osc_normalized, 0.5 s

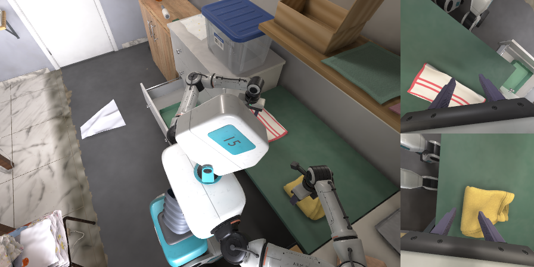R 424 -182 493, 10 0 -100, 99 4 10, 67. L 437 283 526, 0 9 -100, -71 70 7, 72. Base. Camera -81 -307 1452, 23 54 -81, 90 -44 -4

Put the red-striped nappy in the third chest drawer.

[-0.001, -0.001, -0.114, 0.000, 0.000, 0.000, -0.05, 0.364, -0.357, -0.027, -0.030, 0.081, -0.555, -0.07, 0.000, 0.000, 0.000]
